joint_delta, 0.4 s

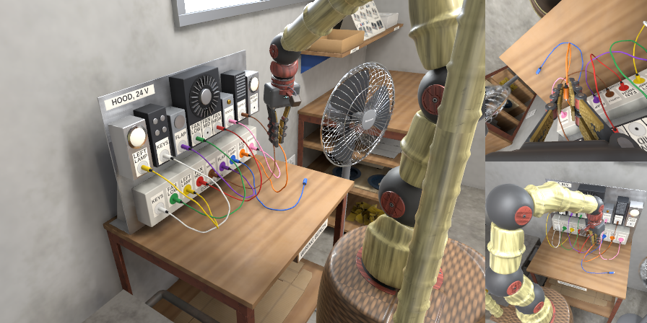R joints 23 -10 25 109 -2 46 9, 461 -192 216, 14 -9 -99, 51 86 0, 11. Torso joints 171. Camera -63 692 679, 53 -71 -47, -81 -58 -4

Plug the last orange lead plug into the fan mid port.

R415520476454525540394489
